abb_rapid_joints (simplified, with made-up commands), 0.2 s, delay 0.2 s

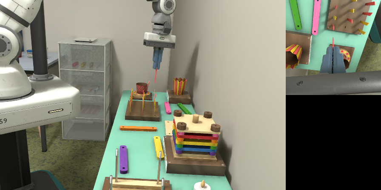R joints -74 28 101 -1 56 98, 209 496 842, 0 -7 -100, -40 -92 7, 0. Torso joints 357. Camera 932 -148 1040, -74 60 -31, 61 79 5
MoveAbsJ [-73.7,27.6,100.5,-1.1,55.9,97.7], v10, fine, tool0;
g_MoveTo 0.4;
Set_torso [357.0];

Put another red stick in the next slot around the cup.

MoveAbsJ [-83.1,36.9,91.2,0.3,58.8,94.1], v300, fine, tool0;
